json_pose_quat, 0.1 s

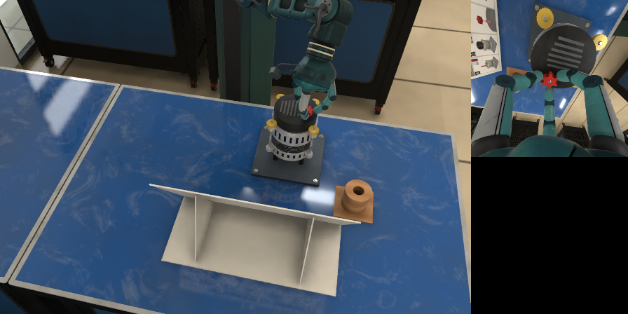R 54 557 212, -1 -1 -100, -87 -49 1, 27, tips 0 -22 151, 20 12 152, -18 10 152. Base. Camera 614 1116 981, -33 -53 -78, -84 54 -1
{"arm": {"position": [0.054, 0.557, 0.212], "rotation": [0.004, 0.865, -0.503, -0.001], "gripper": 0.027, "thumb": [0.000, -0.022, 0.151], "index": [0.020, 0.012, 0.152], "middle": [-0.018, 0.010, 0.152]}, "base": [0.000, 0.000, 0.000]}

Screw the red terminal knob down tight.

{"arm": {"position": [0.055, 0.557, 0.212], "rotation": [0.001, 0.962, -0.274, -0.002], "thumb": [0.000, -0.024, 0.152], "index": [0.022, 0.013, 0.153], "middle": [-0.016, 0.009, 0.153]}}
